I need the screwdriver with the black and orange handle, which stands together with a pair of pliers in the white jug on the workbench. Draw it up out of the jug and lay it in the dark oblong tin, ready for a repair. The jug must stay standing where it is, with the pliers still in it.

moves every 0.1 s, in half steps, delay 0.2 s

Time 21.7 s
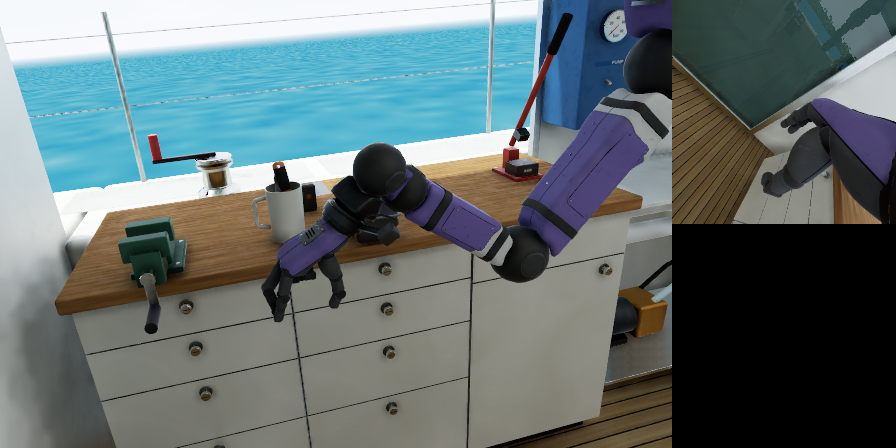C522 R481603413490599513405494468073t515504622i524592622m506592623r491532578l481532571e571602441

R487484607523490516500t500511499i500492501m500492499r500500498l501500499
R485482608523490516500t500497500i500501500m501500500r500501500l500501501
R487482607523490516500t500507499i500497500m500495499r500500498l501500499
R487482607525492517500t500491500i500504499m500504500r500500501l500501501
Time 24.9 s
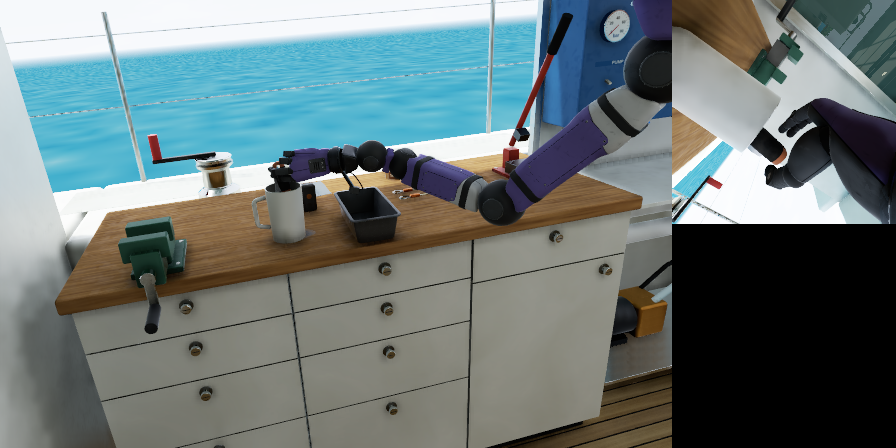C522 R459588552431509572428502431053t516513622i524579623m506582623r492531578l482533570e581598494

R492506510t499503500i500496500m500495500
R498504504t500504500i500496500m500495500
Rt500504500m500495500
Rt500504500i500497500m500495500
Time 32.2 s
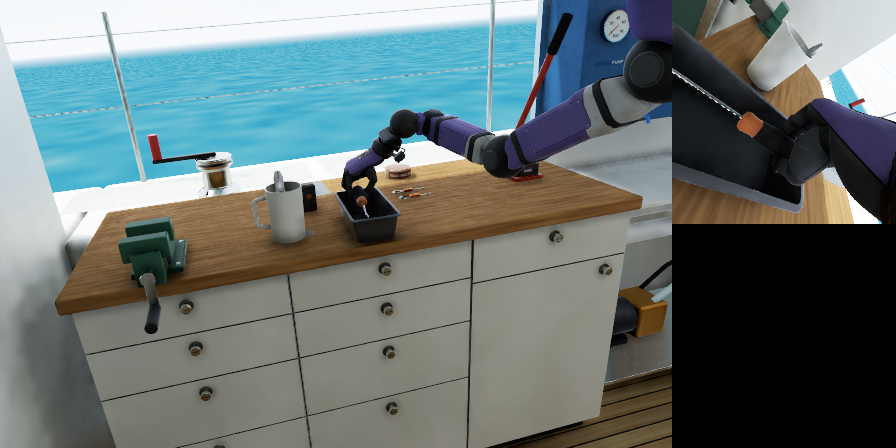C522 R507618574490598517401490498019t512529621i524564623m507561622r492528564l483531557e590581520

R500540500
R500528500
R500516500
R498508501
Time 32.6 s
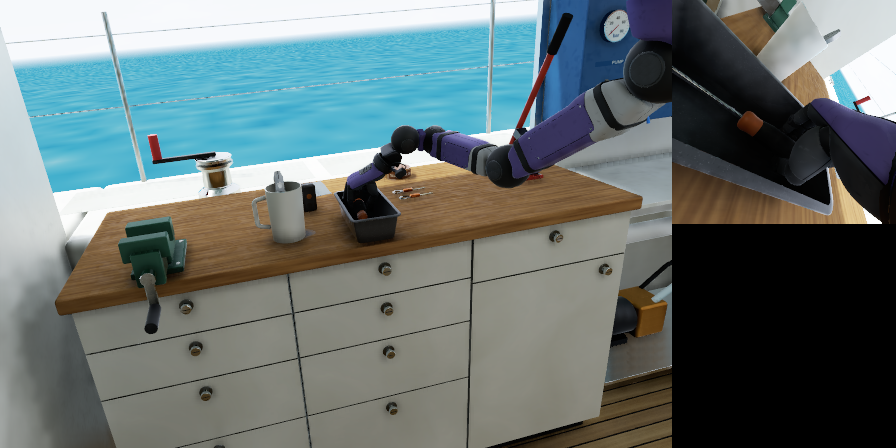C522 R507627574490598517401490497019t513529621i525564623m507561622r492528564l483531557e591586517

hold
Rt507532486
hold
R500500500
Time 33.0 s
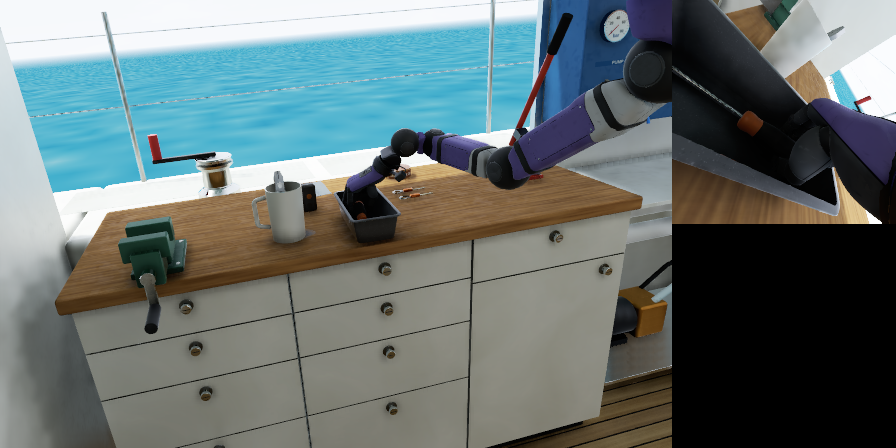C522 R506628574490598517401490497019t513529621i525565623m507561622r492528564l483531557e591586516

hold
hold
Rt508532486
Rt507528489i497483495m499489495
Rt503512496i498493498m499495498r500500499
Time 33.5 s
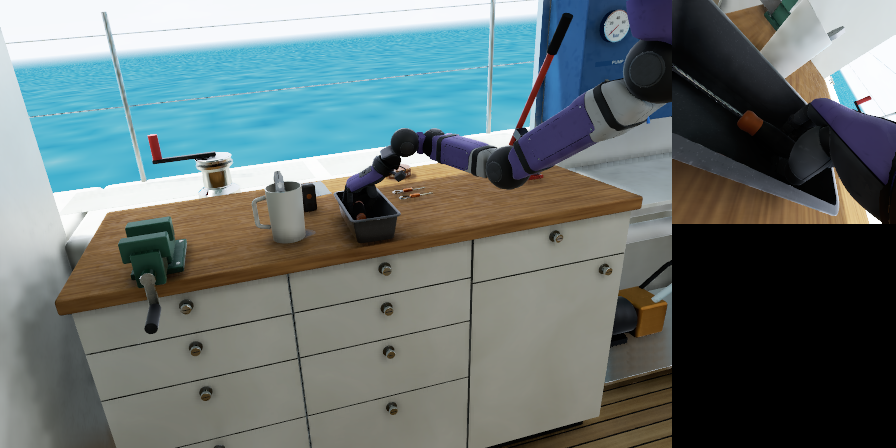C522 R506628574490598517401490497019t514529621i525565623m507561622r492528564l483531557e591586516

Rt499500500i500501500m500501500r500500501
Rt499498500i500501500m500502500r499500500
Rt499497500i500502500m500503500r500500499
Rt500496500i500503500m500503500r500500499
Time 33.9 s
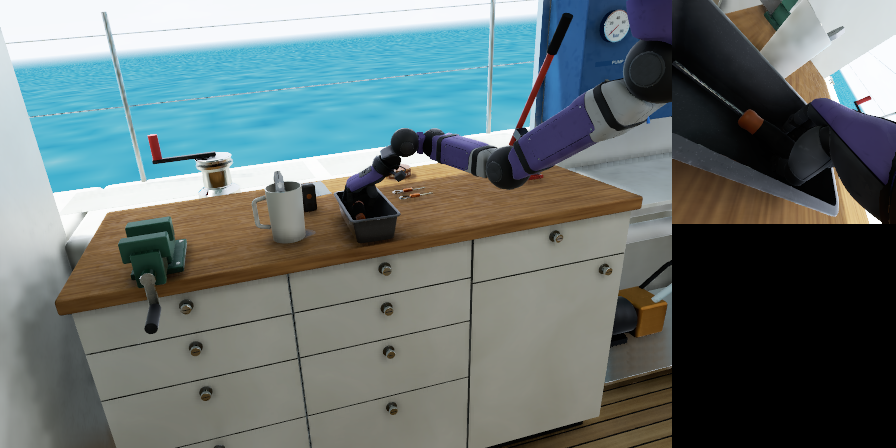C522 R506628574490598517401490498023t514527621i524567623m506562622r492528565l483531557e591586516

Rt500494500i500506500m500509500r500500503l500499504
Rt501493501m500509500r499502506l500500504
Rt501494501i499502500r499502508l499501508
Rt502494502m500506501r500501505l499501507
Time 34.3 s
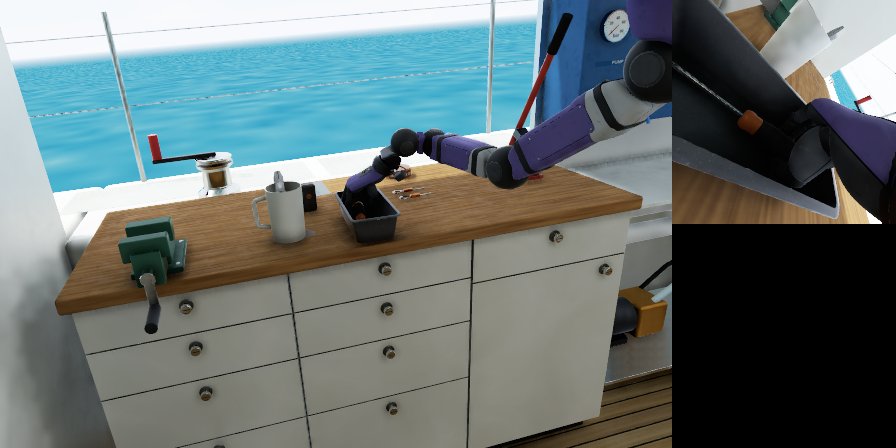C522 R506628574490598517401490498032t514524621i525572623m506568622r492528567l483531559e591586516

Rm500506501r500501503l499502512
R502492499t502494501m500506501r500501503l499502510
R502480499t502494501m500505501r499501503l499503509
R502450499t501495500r499501502
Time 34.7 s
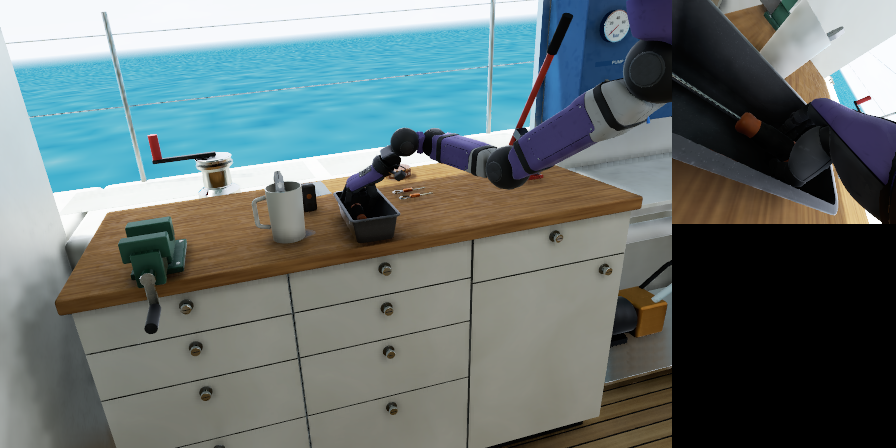C522 R506628574490598517401490498035t514522622i524573623m506572623r492530575l482532568e591586516

R500420500r500500501l501500500
R501410502504502502500t500502500m500499500l502499498
R501416502508506504500t499505500m500497499
R505428497512510511500l501500498
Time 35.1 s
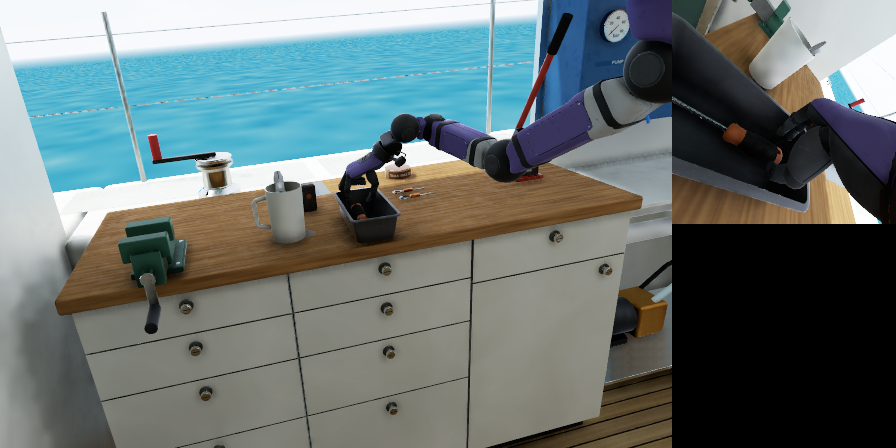C522 R507616574489598518401490498043t516517622i524573623m506576624r491532578l481533573e591583519

R507430493517512515500
R514436486519514518500
R514432481521516520500
R518442476517514518500
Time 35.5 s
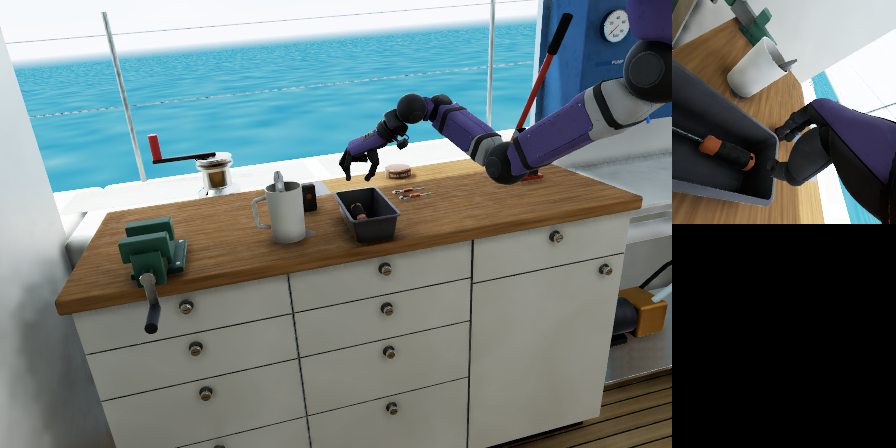C522 R508600573483594529402481504037t515522622i524573623m506574623r492531578l481532571e591584518

R516452477512510514500
R511472488508506509500
R504490495
hold
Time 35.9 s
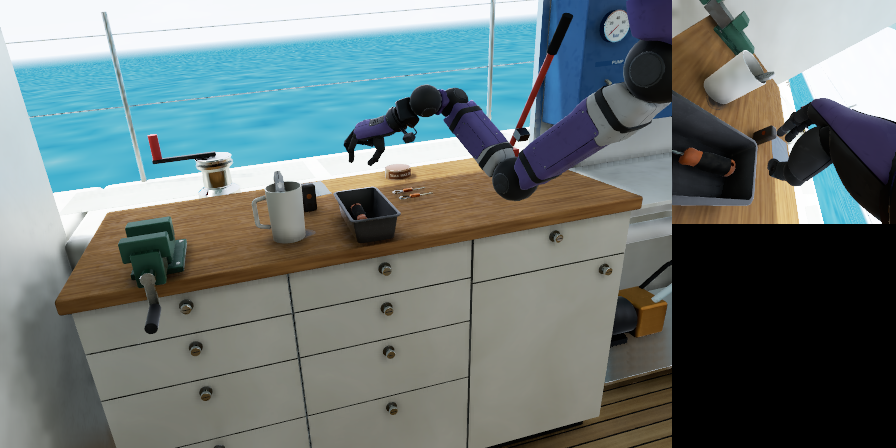C522 R511588569475588541405469510037t515522622i524573623m506573623r492531578l481533571e594592513

hold
R500500500
hold
hold
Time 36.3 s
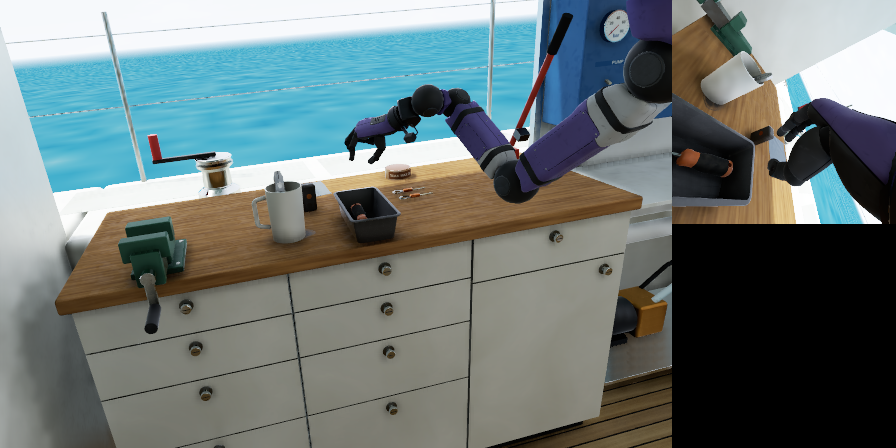C522 R511588569475587542406468510037t515522622i524573623m506573623r492531578l481533571e595593512

hold
hold
hold
hold
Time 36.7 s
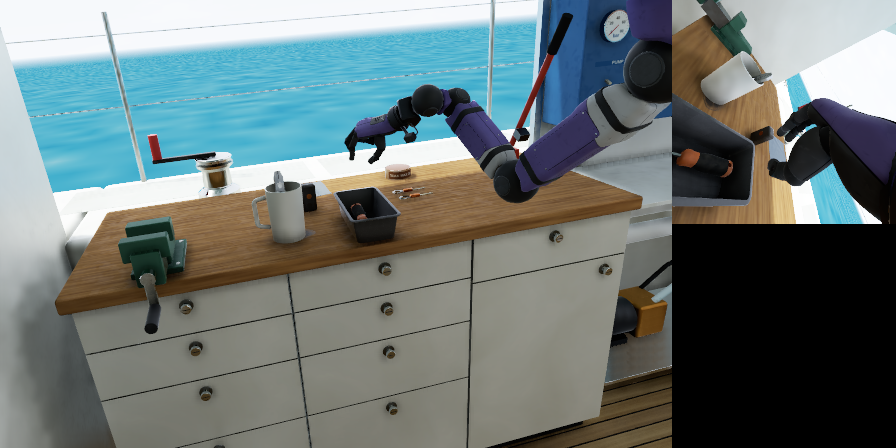C522 R511588569475587542406468510037t515522622i524573623m506573623r492531578l481533571e595593512

done
